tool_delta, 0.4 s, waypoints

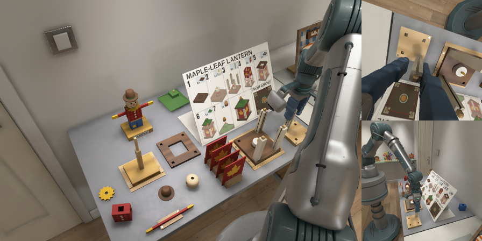R 420 745 721, 0 100 0, -86 0 -52, 31. Base. Camera 852, 0 73 68, 100 1 0

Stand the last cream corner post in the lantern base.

R500500502500500500481 B500500500
